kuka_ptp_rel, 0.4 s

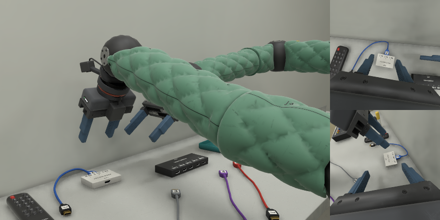R joints 92 65 -97 110 -104 32 15, 853 -296 110, 64 48 -60, 60 -80 0, 90. L joints 79 6 -69 70 -112 72 7, 957 -235 123, 32 -42 -85, -80 -60 -1, 60. Torso joints 560. Camera 866 590 323, -8 -98 -17, -100 8 0

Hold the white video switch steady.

END
